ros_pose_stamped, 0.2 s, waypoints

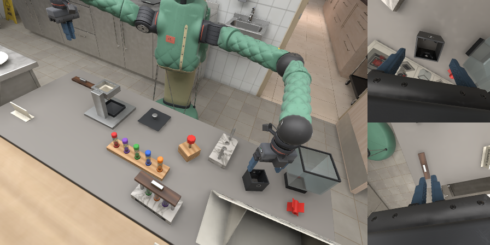R 618 -403 301, 0 0 -100, 97 -25 0, 12. L 954 527 123, 0 0 -100, -22 97 0, 96. Base. Camera 1384 248 687, -71 -7 -70, -21 97 12
right_pose: {position: {x: 0.6182, y: -0.4027, z: 0.3015}, orientation: {x: -0.792, y: -0.611, z: 0.001, w: 0.001}}
right_gripper: {position: 0.0117}
left_pose: {position: {x: 0.9542, y: 0.5268, z: 0.1229}, orientation: {x: -0.113, y: 0.994, z: 0.002, w: 0.000}}
left_gripper: {position: 0.0960}
base: {forward: 0.0000, left: 0.0000, turn_left: 0.000}

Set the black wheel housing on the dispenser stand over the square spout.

right_pose: {position: {x: 0.6181, y: -0.4027, z: 0.3015}, orientation: {x: -0.792, y: -0.611, z: 0.001, w: 0.000}}
left_pose: {position: {x: 0.9553, y: 0.5265, z: 0.1026}, orientation: {x: -0.113, y: 0.994, z: 0.001, w: 0.000}}
base: {forward: 0.0000, left: -0.0001, turn_left: 0.000}
